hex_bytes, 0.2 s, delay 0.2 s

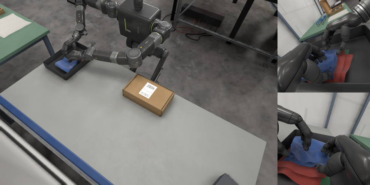R -500 993 1079, -4 79 -61, -72 -44 -53, 37, tips 15 21 125, 21 73 126, 4 72 125, -13 72 122, -27 74 109. L -442 984 1023, -28 92 27, 92 34 -19, 36, tips 15 -21 124, 21 -72 125, 4 -72 125, -12 -72 122, -28 -74 109. Base. Camera 1883, 2 80 59, 100 -3 0

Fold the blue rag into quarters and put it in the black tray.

8027FB7F7800800800A318008008008008008008008008008008008008008008008077FD7FF800800800A20800800800800800800800800800800800800800800800800800800
